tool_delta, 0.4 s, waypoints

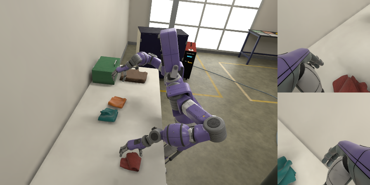R -102 709 1262, -17 98 -4, -96 -18 -21, 60, tips 15 10 124, 21 84 125, 4 84 125, -12 85 122. L 33 868 673, -11 99 0, 99 11 -3, 96, tips 15 13 123, 21 -104 125, 4 -106 126, -13 -106 122. Base. Camera 991, 5 54 84, 100 -9 0

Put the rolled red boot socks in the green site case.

R500500500500500500501t500499500i500500500m500500500r500500500 L517525544509500495500t500499500i500499500m500500500r500500500 B500500500
